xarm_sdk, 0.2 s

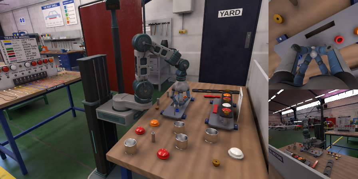R 415 162 56, -1 0 -100, 95 33 0, 17, tips 0 -19 157, 20 0 158, 0 18 157, -17 0 157. Base. Camera 642 -801 524, -48 80 -35, 87 49 -7
arm.set_servo_cartesian([414.7, 161.8, 56.0, -179.7, -0.1, 109.1])
arm.set_gripper_position(93)
arm.move_thumb(0.0, -18.6, 157.1)
arm.move_index(19.8, 0.0, 157.5)
arm.move_middle(0.0, 17.9, 157.0)
arm.move_ring(-16.8, 0.0, 157.1)
base.move(0.0, 0.0, 0.0)

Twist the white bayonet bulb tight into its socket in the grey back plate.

arm.set_servo_cartesian([414.6, 163.5, 68.0, -179.8, -0.2, 108.8])
arm.set_gripper_position(96)
arm.move_thumb(0.0, -20.7, 157.1)
arm.move_index(21.8, 0.0, 157.5)
arm.move_middle(0.0, 20.0, 157.0)
arm.move_ring(-18.9, 0.0, 157.1)
